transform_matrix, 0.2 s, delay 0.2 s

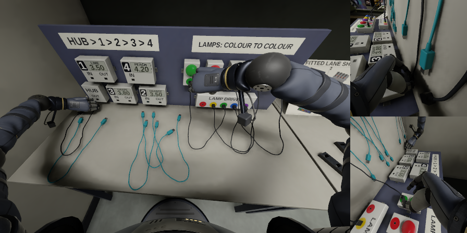R 496 -91 1064, 74 -6 -67, 7 100 -1, 18, tips 15 24 124, 15 70 125, 7 44 74, -10 40 66, -21 39 59. L 645 486 834, 74 -8 -67, 11 99 0, 9, tips 15 -30 124, 15 -65 125, 7 -43 74, -10 -40 66, -22 -39 59. Base. Head 0 48. Camera 129 0 1323, 67 0 -74, 0 -100 0
right matrix: -0.669 0.072 0.740 0.496 0.044 0.997 -0.057 -0.091 -0.742 -0.005 -0.670 1.064; gripper: 0.018; thumb: 0.015 0.024 0.124; index: 0.015 0.070 0.125; middle: 0.007 0.044 0.074; ring: -0.010 0.040 0.066; little: -0.021 0.039 0.059
left matrix: -0.664 0.112 0.739 0.645 0.076 0.994 -0.082 0.486 -0.744 0.001 -0.668 0.834; gripper: 0.009; thumb: 0.015 -0.030 0.124; index: 0.015 -0.065 0.125; middle: 0.007 -0.043 0.074; ring: -0.010 -0.040 0.066; little: -0.022 -0.039 0.059
base: 0.000 0.000 0.000
head: 0.001 0.838

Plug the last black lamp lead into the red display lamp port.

right matrix: -0.669 0.072 0.740 0.496 0.044 0.997 -0.056 -0.091 -0.742 -0.005 -0.670 1.064; gripper: 0.019; thumb: 0.015 0.023 0.124; index: 0.015 0.070 0.126; middle: 0.006 0.044 0.074
left matrix: -0.664 0.112 0.739 0.645 0.076 0.994 -0.081 0.485 -0.744 0.002 -0.668 0.834; gripper: 0.003; thumb: 0.015 -0.033 0.124; index: 0.015 -0.062 0.125; middle: 0.006 -0.043 0.073; little: -0.021 -0.039 0.059
